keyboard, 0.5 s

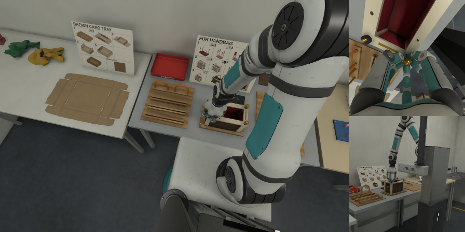R 199 785 342, 0 100 1, -61 1 -79, 15, tips 0 -16 146, 15 -6 147, 9 13 146, -9 12 146, -14 -4 146. Base. Camera 938, 0 92 39, 100 0 0

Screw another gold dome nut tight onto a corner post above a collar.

> a1 e53 x15 thumb 0 5 -4 index -6 3 -6 middle -4 -5 -5 ring 4 -6 -7 little 7 1 -7
